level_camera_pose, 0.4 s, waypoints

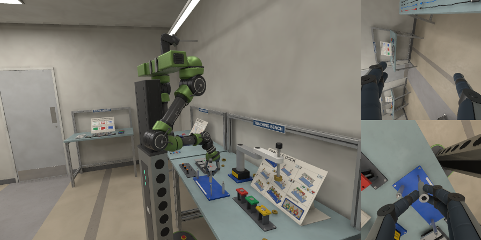R 169 534 1117, -10 99 3, -96 -10 25, 6, tips 0 -10 145, 12 12 146, -12 14 147. L -340 388 1831, -38 58 72, 27 82 -51, 126, tips 0 75 145, 12 -74 147, -12 -74 147. Base. Camera 1522, -1 16 99, 100 6 0
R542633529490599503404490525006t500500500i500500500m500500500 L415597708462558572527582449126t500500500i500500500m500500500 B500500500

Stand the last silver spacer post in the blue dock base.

R542635529490599503404490525000t500510496i500492497m500491497
